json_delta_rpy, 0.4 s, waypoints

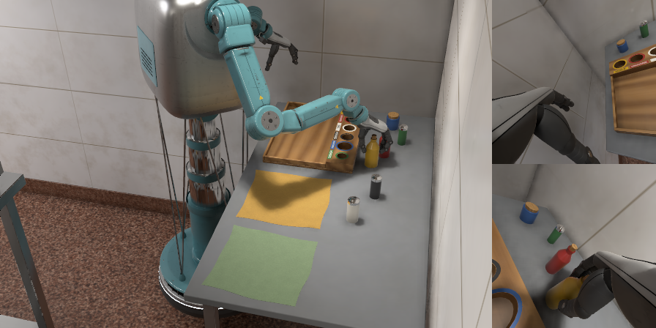R 429 -429 64, 0 -1 -100, 94 -35 0, 38, tips 15 19 124, 21 73 126, 4 72 125. L 360 81 167, 1 0 -100, -100 0 -1, 96, tips 15 12 123, 21 -106 124, 4 -106 125. Base. Camera -594 -1765 1147, 33 76 -57, 91 -42 -3

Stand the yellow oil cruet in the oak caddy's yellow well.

{"right": {"position": {"x": -0.1, "y": -0.1, "z": 9.6}, "grip": 0.22, "thumb": {"thumb_x": 0.9, "thumb_y": 18.0, "thumb_z": -3.6}, "index": {"index_x": -0.8, "index_y": -14.3, "index_z": -3.5}, "middle": {"middle_x": -0.1, "middle_y": -7.9, "middle_z": -2.1}}, "base": {"forward": -0.1, "left": 0.0, "turn_left": 0.0}}
